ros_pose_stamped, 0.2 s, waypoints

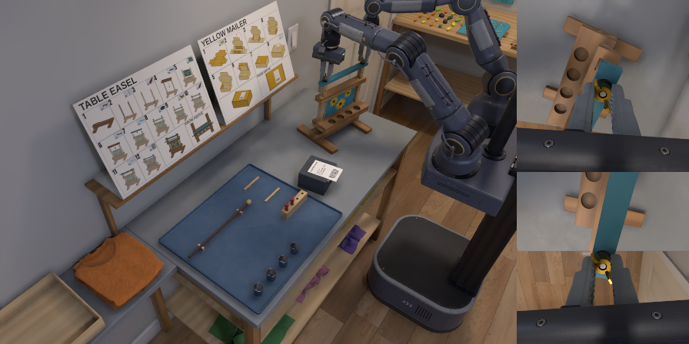R 557 -52 324, 0 0 -100, 100 8 0, 16. L 607 161 323, 1 0 -100, 100 10 1, 16. Base. Camera -62 1449 1159, 45 -58 -69, -79 -61 0
right_pose: {position: {x: 0.5571, y: -0.0524, z: 0.3238}, orientation: {x: 0.677, y: 0.736, z: -0.001, w: 0.002}}
right_gripper: {position: 0.0157}
left_pose: {position: {x: 0.6072, y: 0.1613, z: 0.3231}, orientation: {x: 0.672, y: 0.740, z: 0.001, w: 0.003}}
left_gripper: {position: 0.0157}
base: {forward: 0.0000, left: 0.0000, turn_left: 0.000}

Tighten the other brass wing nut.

right_pose: {position: {x: 0.5567, y: -0.0521, z: 0.3231}, orientation: {x: 0.763, y: 0.647, z: -0.002, w: 0.002}}
right_gripper: {position: 0.0091}
left_pose: {position: {x: 0.6071, y: 0.1617, z: 0.3223}, orientation: {x: 0.758, y: 0.652, z: 0.001, w: 0.003}}
left_gripper: {position: 0.0092}
base: {forward: 0.0000, left: -0.0002, turn_left: 0.000}
